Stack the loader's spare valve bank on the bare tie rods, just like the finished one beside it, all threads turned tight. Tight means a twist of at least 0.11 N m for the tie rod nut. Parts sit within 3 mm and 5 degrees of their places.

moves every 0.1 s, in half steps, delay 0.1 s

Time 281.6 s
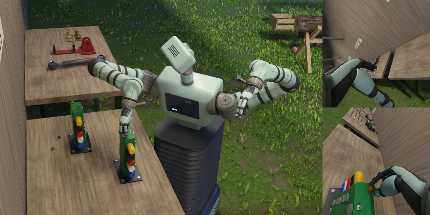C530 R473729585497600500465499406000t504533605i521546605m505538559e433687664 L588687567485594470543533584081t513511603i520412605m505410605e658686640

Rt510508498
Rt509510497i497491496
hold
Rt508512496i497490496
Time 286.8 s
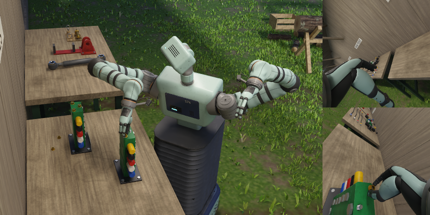C530 R473729585497600500465499406008t513525605i514554605m505538559e433688664 L588687567485594470543533584081t513511603i520412605m505410605e658686640

Rt492506500i507495500
Rt499508500i502493499
Rt506511499i496490497
Rt510512498i495488496
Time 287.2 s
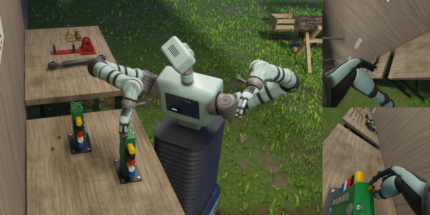C530 R473729585497600500465499406000t502530605i523549605m505538559e433688664 L588687567485594470543533584081t513511603i520412605m505410605e658686640

Rt511507499i496492498
hold
Rt510507498i496492496
Ri496491496
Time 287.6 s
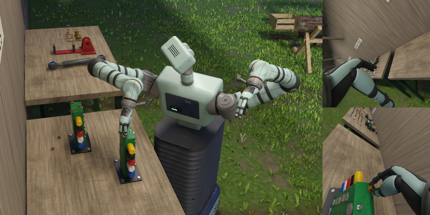C530 R472729585497600500465499406000t506532605i521547606m505538559e433688664 L588687567485594470543533584081t513511603i520412605m505410605e658686640

Rt509510496
Ri497490496
Ri497490496
Rt508512496
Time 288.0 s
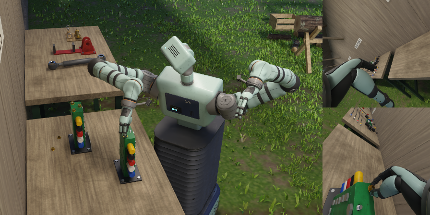C530 R472729585497600500465499406000t509530605i517548606m505538559e433688664 L588687567485594470543533584081t513511603i520412605m505410605e658686640

hold
Rt503499500i499501500
Rt502496500i499504500
Rt501496500i499505500
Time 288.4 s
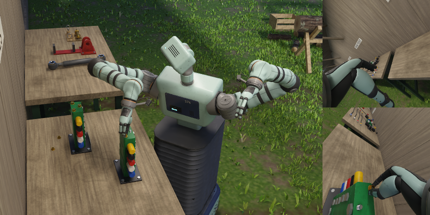C530 R472729585497600500465499406002t512529605i513550606m505538559e433688664 L588687567485594470543533584081t513511603i520412605m505410605e658686640

Rt498497499i502503499
Rt493500500i506501500
Rt489503500i509497500
Rt490505500i509495500
